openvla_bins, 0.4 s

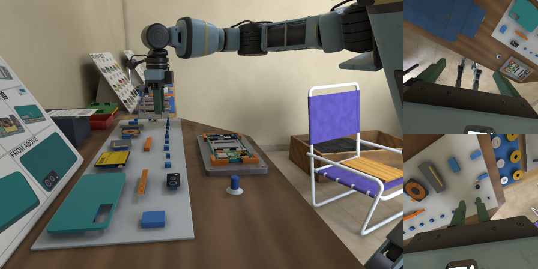R -129 -78 865, 2 96 29, 10 -29 95, 24. L 92 -126 208, 1 96 30, -35 -27 90, 110. Base. Camera 226, -1 -96 -30

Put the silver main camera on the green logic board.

115 135 149 127 131 128 56 128 128 128 128 128 128 255 128 128 128
